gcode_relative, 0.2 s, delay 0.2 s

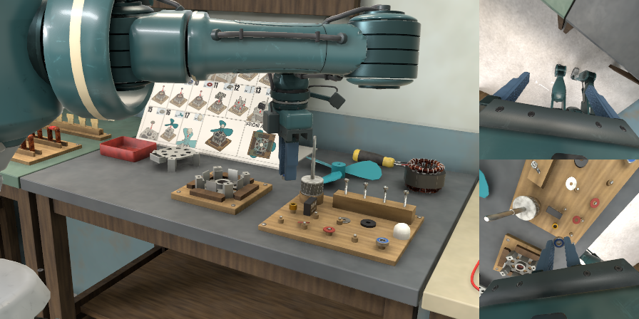R 369 -405 98, -1 -1 -100, -90 -43 1, 21. L 320 200 245, 0 0 -100, 0 -100 0, 110. Base. Camera -569 -489 435, 93 17 -32, 19 -98 1

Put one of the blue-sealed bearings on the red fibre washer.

T1 G91 G1 X29.2 Y44.4 Z-4.9 A0.0 B0.0 C0.0 S17.2
